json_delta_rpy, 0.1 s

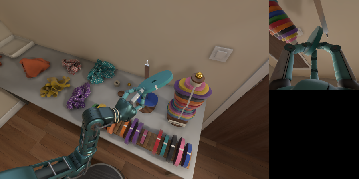R 564 -260 1204, 94 -34 -2, 22 56 80, 15, tips 0 -20 152, 12 7 150, -12 7 150. Base. Camera 246 -358 1692, 53 22 -82, 30 -95 -6

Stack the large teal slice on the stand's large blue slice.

{"arm": {"position": {"x": 4.2, "y": 7.5, "z": 11.7}, "rotation": {"roll": 2.4, "pitch": -2.6, "yaw": -1.7}, "grip": 0.00, "middle": {"middle_x": 0.0, "middle_y": -1.0, "middle_z": 0.0}}}
